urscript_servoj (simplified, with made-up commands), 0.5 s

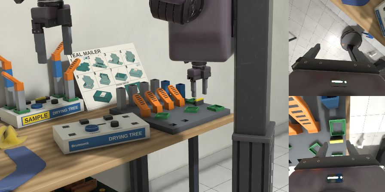R joints 73 105 -116 94 -47 2 -73, 212 -590 80, 0 0 -100, -48 -88 0, 61. L joints 14 136 -5 126 -69 42 126, 335 386 433, 0 0 -100, 0 -100 0, 110. Torso joints 826. Base. Camera -279 1340 616, 36 -90 -26, -93 -36 -4
right: servoj([1.2688, 1.8358, -2.0201, 1.6419, -0.8216, 0.0275, -1.2687])
right: rq_move(114)
left: servoj([0.2395, 2.3683, -0.0872, 2.1914, -1.2115, 0.7335, 2.1951])
left: rq_move(0)
set_torso([0.826])
set_base([0.000, 0.000, 0.0000])

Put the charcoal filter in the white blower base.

right: servoj([1.2651, 1.8254, -2.0300, 1.6402, -0.8076, 0.0259, -1.2602])
set_base([0.000, 0.000, 0.0005])
